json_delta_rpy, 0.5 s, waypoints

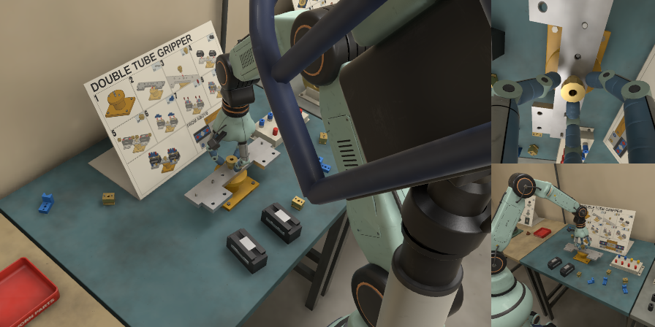R 451 -207 99, -1 0 -100, 93 -37 -1, 33, tips 0 -25 147, 22 13 147, -21 12 147. Base. Camera -33 484 889, 39 -61 -69, -79 -60 8

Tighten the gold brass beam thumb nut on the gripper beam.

{"arm": {"position": {"x": 0.1, "y": 0.3, "z": -0.1}, "rotation": {"roll": 0.6, "pitch": -0.3, "yaw": 62.9}, "index": {"index_x": 0.1, "index_y": 0.1, "index_z": 0.0}, "middle": {"middle_x": -0.1, "middle_y": 0.1, "middle_z": -0.1}}, "base": {"forward": -0.1, "left": -0.1, "turn_left": 0.0}}
